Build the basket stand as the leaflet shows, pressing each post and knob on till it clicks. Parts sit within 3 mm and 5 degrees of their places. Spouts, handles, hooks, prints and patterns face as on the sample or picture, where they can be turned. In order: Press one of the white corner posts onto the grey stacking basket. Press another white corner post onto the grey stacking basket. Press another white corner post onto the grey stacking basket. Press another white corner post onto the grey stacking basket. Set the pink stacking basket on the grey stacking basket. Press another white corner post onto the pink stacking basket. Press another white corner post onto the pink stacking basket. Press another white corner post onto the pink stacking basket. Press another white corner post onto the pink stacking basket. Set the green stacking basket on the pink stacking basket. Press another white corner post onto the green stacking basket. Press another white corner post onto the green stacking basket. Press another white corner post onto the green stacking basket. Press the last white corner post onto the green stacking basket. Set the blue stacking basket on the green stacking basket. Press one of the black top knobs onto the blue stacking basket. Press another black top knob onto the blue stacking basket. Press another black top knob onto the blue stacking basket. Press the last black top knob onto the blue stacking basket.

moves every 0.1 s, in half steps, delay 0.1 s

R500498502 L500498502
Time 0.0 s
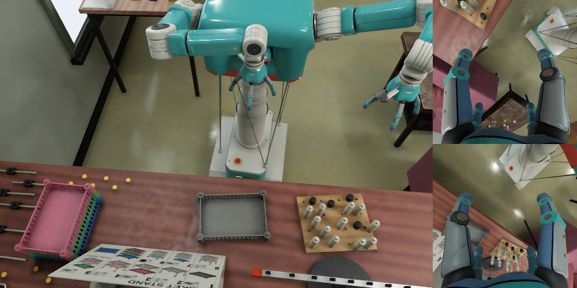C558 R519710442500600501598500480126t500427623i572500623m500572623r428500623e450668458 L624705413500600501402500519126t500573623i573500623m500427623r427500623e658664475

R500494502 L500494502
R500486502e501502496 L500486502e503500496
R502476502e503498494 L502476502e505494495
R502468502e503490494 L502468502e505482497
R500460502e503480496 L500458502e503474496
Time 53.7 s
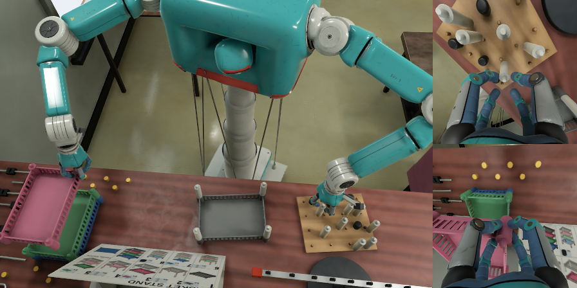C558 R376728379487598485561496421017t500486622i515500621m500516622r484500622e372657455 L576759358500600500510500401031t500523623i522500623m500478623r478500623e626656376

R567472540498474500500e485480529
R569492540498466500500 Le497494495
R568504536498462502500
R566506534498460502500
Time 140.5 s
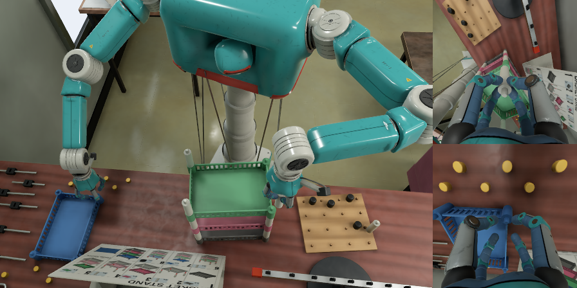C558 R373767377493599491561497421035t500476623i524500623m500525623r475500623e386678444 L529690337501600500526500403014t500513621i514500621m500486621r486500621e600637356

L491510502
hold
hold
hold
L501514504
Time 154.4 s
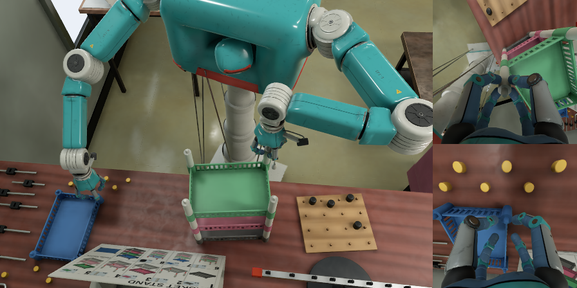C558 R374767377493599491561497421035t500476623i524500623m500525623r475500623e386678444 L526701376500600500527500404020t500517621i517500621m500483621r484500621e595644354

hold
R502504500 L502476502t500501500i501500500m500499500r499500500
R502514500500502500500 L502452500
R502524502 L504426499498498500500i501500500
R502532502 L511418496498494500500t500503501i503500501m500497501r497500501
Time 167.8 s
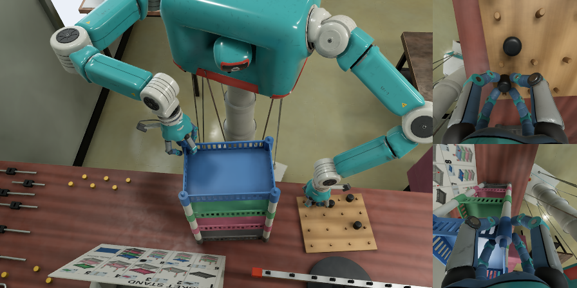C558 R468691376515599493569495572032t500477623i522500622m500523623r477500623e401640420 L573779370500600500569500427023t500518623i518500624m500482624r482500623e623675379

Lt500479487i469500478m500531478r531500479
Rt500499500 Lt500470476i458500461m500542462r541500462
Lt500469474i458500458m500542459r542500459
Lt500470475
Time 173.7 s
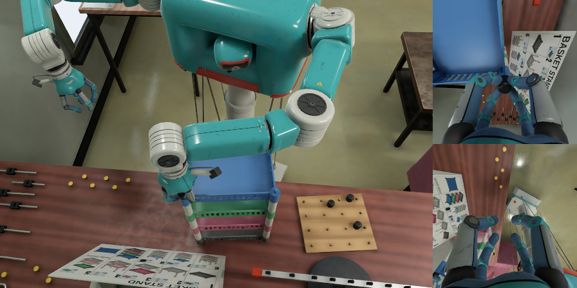C558 R393683411515599493569495572035t500476623i524500623m500524623r476500623e365633483 L469683336499600499567500426016t500515621i515500621m500485621r485500621e539636355

L500508502
L500492502
L500490502
hold
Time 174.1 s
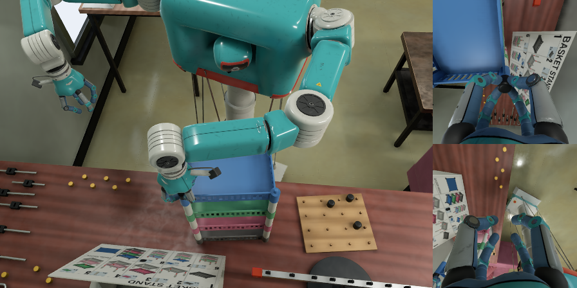C558 R393684410515599494569494572035t500476623i524500623m500524623r476500623e365633483 L469682336500600500567500426016t500515621i515500621m500485621r485500621e538636356

hold
L502492502
hold
hold
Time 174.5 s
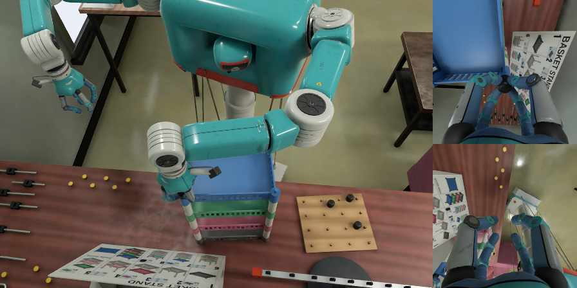C558 R393683410515599493569495572035t500476623i524500623m500524623r476500623e365633483 L469682336500600500567500426016t500515621i515500621m500485621r485500621e539635356

L500500502t500473480i461500465m500539465r539500465
L500504502t500486493i479500488m500521488r521500488
Lt500501500i499500500m500501500r500500501
Lt500502500i501500500m500499500r499500500
Lt500502499i502500499m500498499r498500499
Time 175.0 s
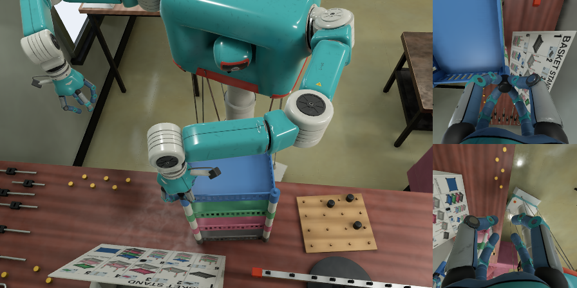C558 R393683410515599493569495572035t500476623i524500623m500524623r476500623e365633483 L469682336500600500567500426018t500516621i516500622m500484622r484500622e538636356

Lt500502499i502500499m500498499r498500499
hold
hold
L502476502t500499500i502500500m500498500r498500500
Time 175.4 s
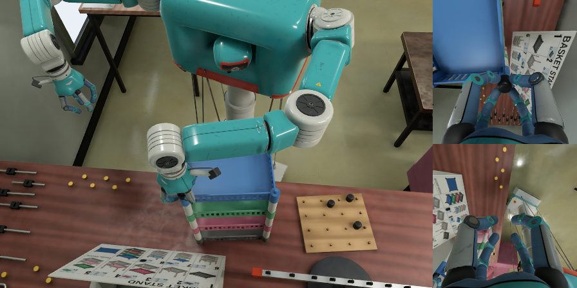C558 R393683410515599493569495572035t500476623i524500623m500524623r476500623e365633483 L469682336500600500567500426024t500519621i519500622m500481622r481500622e538636356

L506454503t500502501i503500501m500497501r497500501
L525438509500502500500t500503502i504500501m500496501r496500501
L550438516500504500500t500504502
L578460522500508500500
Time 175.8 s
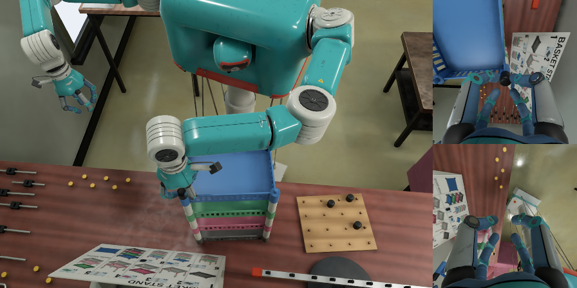C558 R393684410515599493569494572035t500476623i524500623m500524623r476500623e365633483 L471675337500600500566500425028t500521622i521500622m500479622r479500622e540632355

L600492526500510500500t500502501m500498501r498500501
L609510530500512500500i501500501
L609516530500512500500
L607518531500512500500
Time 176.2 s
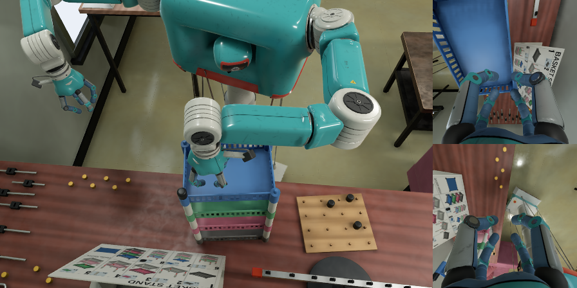C558 R393683410515599493569494572035t500476623i524500623m500524623r476500623e365633483 L490671342500600500561500421033t500523623i523500623m500476623r476500623e561631351

L607518533500512500500
L609518532500512498500
L609518530502512498500
L607518529502510500500
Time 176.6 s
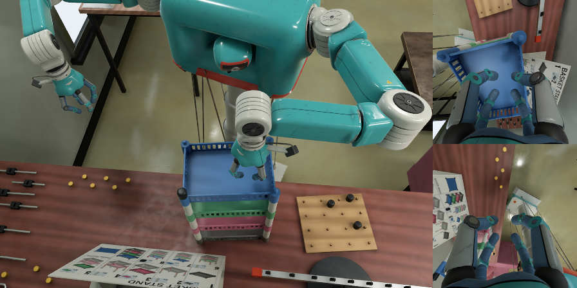C558 R393683410515599493569494572035t500476623i524500623m500524623r476500623e365633483 L514676348500600499554499416034t500524623i524500623m500476623r476500623e585633352

L607516531500510500500
L607518531500512498500
L607520529500512498500
L601530529500512500500
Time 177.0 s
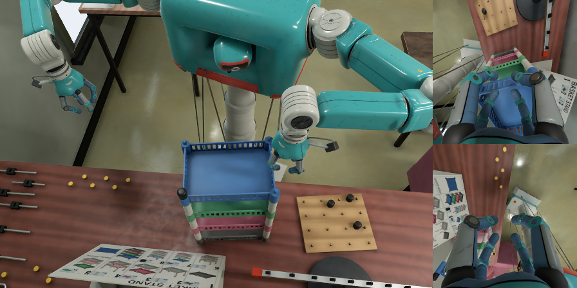C558 R393683410515599493569494572035t500476623i524500623m500524623r476500623e365633483 L537680355500600500547500412034t500524623i524500623m500476623r476500623e609633361

L596546526500512500500
L582566520500512500500
L568580517500512500500
L555592513500512498500
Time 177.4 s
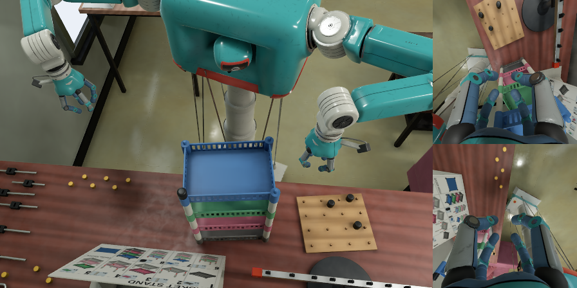C558 R393683411515599493569495572035t500476623i524500623m500524623r476500623e365633483 L557690360500600499539500408034t500524623i524500623m500476623r476500623e627629378

L547598510500510498500
L543602509500510500500
L543602509500512500500
L543600509500512500500
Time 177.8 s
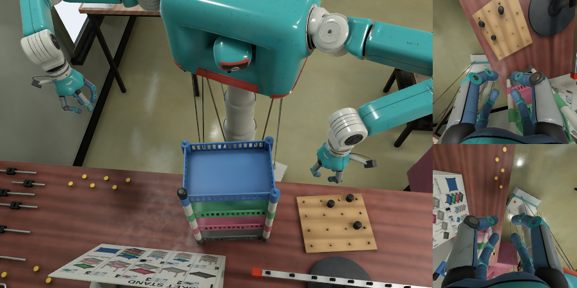C558 R393683410515599493569495572035t500476623i524500623m500524623r476500623e365633483 L568712362500600500531500405034t500524623i524500623m500476623r476500623e632632383

L543600509500510500500e504530499
L543600509500510500500
L541600509498512500500
L541602509498512500500
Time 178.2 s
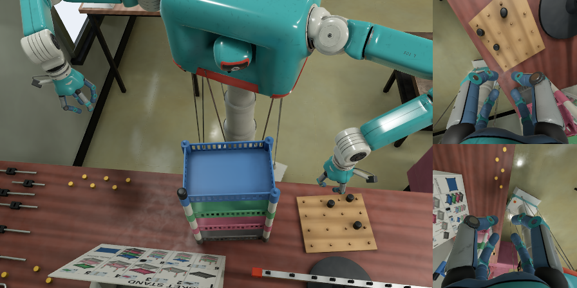C558 R393683411515599493569495572035t500476623i524500623m500524623r476500623e365633483 L577734364500600500523500403034t500524623i524500623m500476623r476500623e633639383

L541602509500512500500
L535604508500512500500
L528602505500510500500
L518590504500508500500e485564492
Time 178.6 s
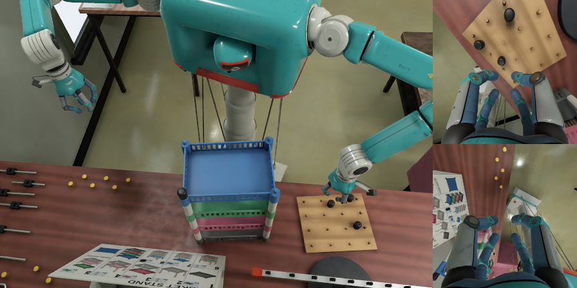C558 R393683411515599493569495572035t500476623i524500623m500524623r476500623e365633483 L585754366500600500515500401034t500524623i524500623m500476623r476500623e633651383

L508572501e483550490
L502544500498502500500
L500518500
hold
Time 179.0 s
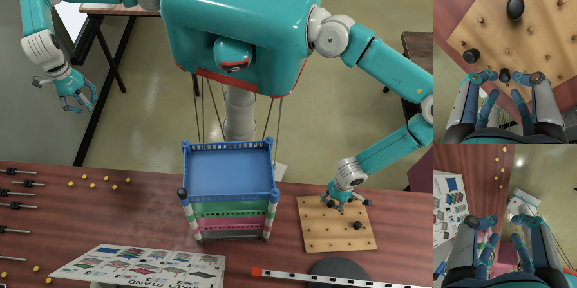C558 R393683410515599493569495572035t500476623i524500623m500524623r476500623e365633483 L588773367500600500510500400034t500524623i524500623m500476623r476500623e630662381

hold
hold
L500510502
L500522502
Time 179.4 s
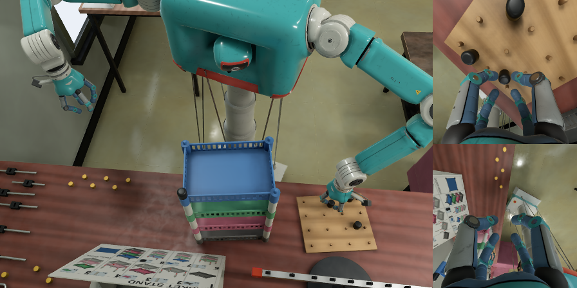C558 R393683411515599493569495572035t500476623i524500623m500524623r476500623e365633483 L588774367500600500510500400034t500524623i524500623m500476623r476500623e630663381

L500528502
L498524500
L500514502
L500504502
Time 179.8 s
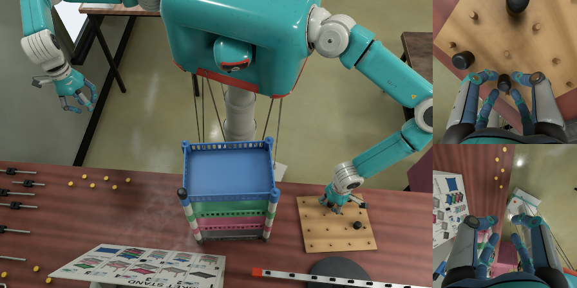C558 R393683411515599493569495572035t500476623i524500623m500524623r476500623e365633483 L588780367500600500509500400034t500524623i524500623m500476623r476500623e628667381

hold
hold
Lt500495500i495500500m500504500r505500500
Lt500491500i491500500m500509500r509500500
Lt500490496i485500494m500515494r515500494
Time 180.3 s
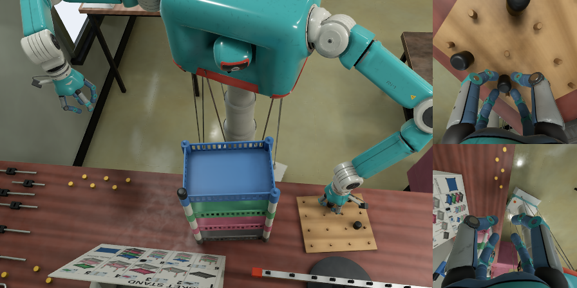C558 R393683411515599493569495572035t500476623i524500623m500524623r476500623e365633483 L588780367500600500510500400030t500521623i522500624m500478623r478500624e628668381

Lt500497500i496500500m500503500r503500500
Lt500494497i491500496m500508496r508500496
Lt500480489i473500483m500527483r527500483
Lt500470477i460500463m500541464r540500464
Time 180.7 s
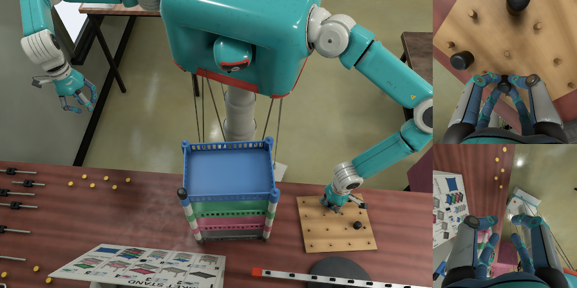C558 R393683411515599493569495572035t500476623i524500623m500524623r476500623e365633483 L588780367500600500510500400020t500516623i517500623m500483623r483500623e628668381

Lt500468473i457500457m500542458r542500458
Li458500458m500542459
Lt500469474r541500459
Lt500469475
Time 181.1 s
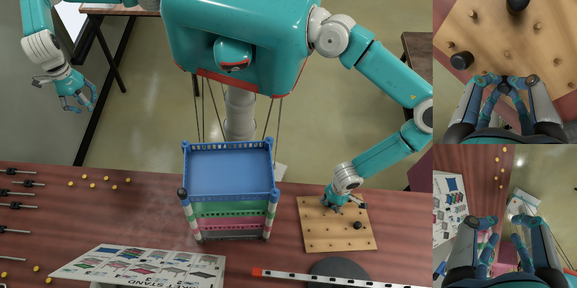C558 R393683411515599493569495572035t500476623i524500623m500524623r476500623e365633483 L588780367500600500510500400017t500514622i515500622m500484622r485500622e628668381

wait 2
L502480500
L500458500
L498430500
L494410499
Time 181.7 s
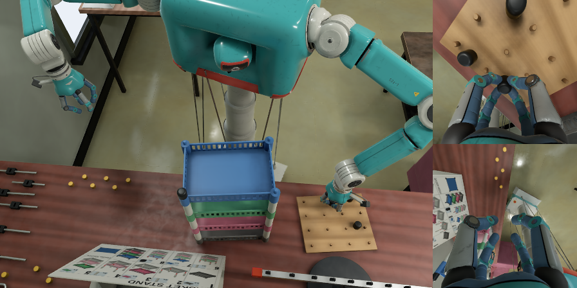C558 R393683410515599493569495572035t500476623i524500623m500524623r476500623e365633483 L588776367500600500510500400017t500514622i515500622m500484622r485500622e630665382

L484396498
L474390497
L467390494
L463390493
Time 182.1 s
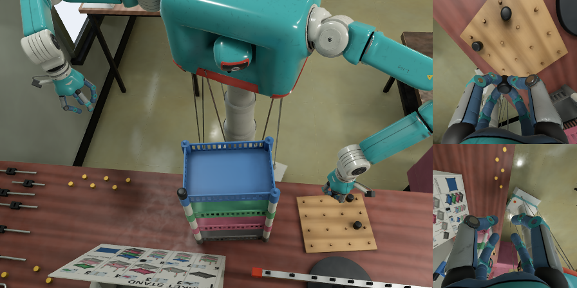C558 R393683411515599493569495572035t500476623i524500623m500524623r476500623e365633483 L584752366500600500510500400017t500514622i515500622m500484622r485500622e633650383

L461392493
L461392493
L461392493
L461392493
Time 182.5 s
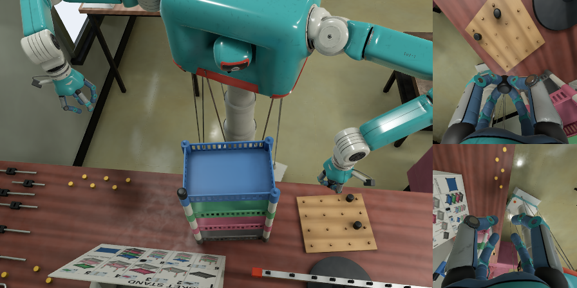C558 R393683411515599493569495572035t500476623i524500623m500524623r476500623e365633483 L575729364500600500510500400017t500514622i515500622m500484622r485500622e633639384

L461392493e488460497
L459394493
L459392491
L459394493
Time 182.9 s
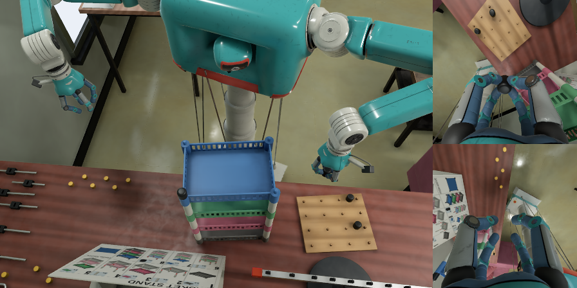C558 R393683411515599493569495572035t500476623i524500623m500524623r476500623e365633483 L566706362500600500510500400017t500514622i515500622m500484622r485500622e632630383

L454396494
L444402497
L427418503
L410436509
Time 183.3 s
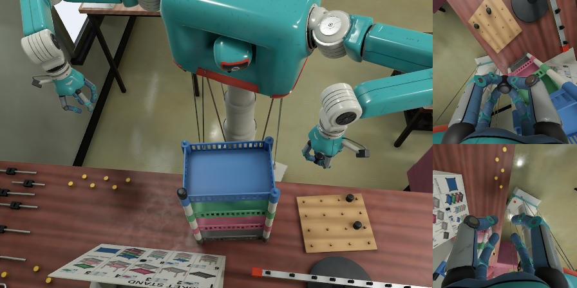C558 R393683411515599493569495572035t500476623i524500623m500524623r476500623e365633483 L557687361500600500510500400017t500514622i515500622m500484622r485500622e627628378

L398456513e405510418
L391472517
L389478518
L391480521500498502500
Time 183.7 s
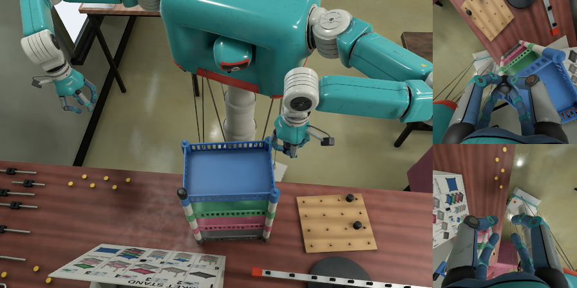C558 R393683410515599493569495572035t500476623i524500623m500524623r476500623e365633483 L533676364501600500510500400017t500514622i515500622m500484622r485500622e607630361

L391482521
L389482520
L389480520
L391480521
